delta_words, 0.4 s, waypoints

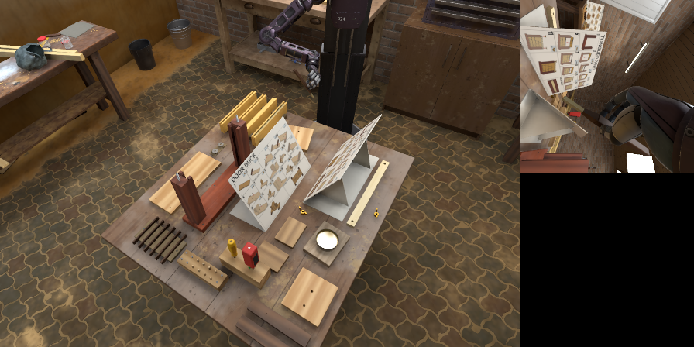R 155 975 1345, -61 34 -72, 60 -39 -69, 8, tips 8 31 102, 21 49 104, 1 52 105, -8 34 48, -16 30 49. Base. Camera 1232, -6 77 64, 100 8 0

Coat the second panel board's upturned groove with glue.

R right 1 close 8t506530484i496485493m503484492r500500500l501501500 B488416530
